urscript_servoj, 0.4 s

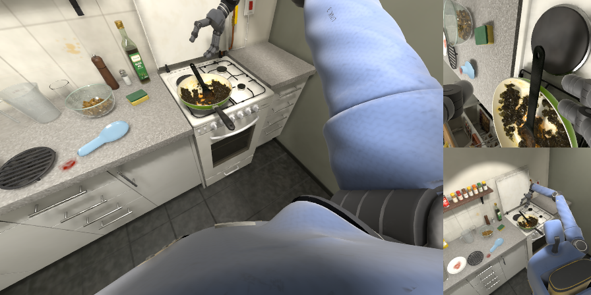R joints 109 18 -134 43 -43 89 -145, 1007 -155 178, -29 71 -64, 22 -60 -77, 96, tips 0 -60 177, 15 58 178, -15 58 178. Torso joints 586. Base. Camera 128 -24 511, 55 -15 -82, -27 -96 0
servoj([1.9042, 0.3208, -2.3392, 0.7508, -0.7500, 1.5617, -2.5260])
rq_move(95)
set_thumb([0.000, -0.060, 0.177])
set_index([0.015, 0.058, 0.178])
set_middle([-0.015, 0.058, 0.178])
set_torso([0.586])
set_base([0.000, 0.000, 0.0000])

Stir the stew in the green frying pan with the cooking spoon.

servoj([1.9709, 0.3066, -2.4057, 0.6939, -0.5976, 1.6845, -2.3682])
rq_move(94)
set_middle([-0.015, 0.059, 0.178])
set_base([0.000, 0.000, 0.0001])
